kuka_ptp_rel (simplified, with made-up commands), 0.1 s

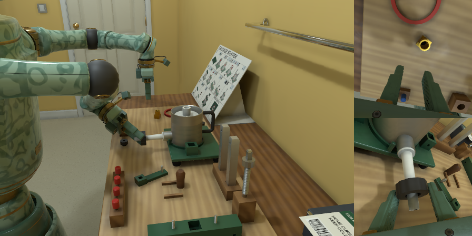R joints 96 -14 -120 93 112 -150 -26, 473 1 66, 71 -50 -50, 0 -70 71, 46. L joints 95 55 -86 99 121 -109 -101, 520 300 113, -1 0 -100, -1 -100 0, 30. Torso joints 251. Base. Camera 472 -819 485, 14 91 -39, 99 -15 -1

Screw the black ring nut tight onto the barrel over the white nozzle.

R: PTP_REL {A1 0.26, A2 0.22, A3 0.25, A4 -1.12, A5 -1.90, A6 1.80, A7 -2.74}
R: GRIP(39.9)
L: PTP_REL {A1 0.26, A2 0.06, A3 0.01, A4 0.14, A5 0.23, A6 -0.20, A7 0.18}
SET_torso({t1 -1.4})
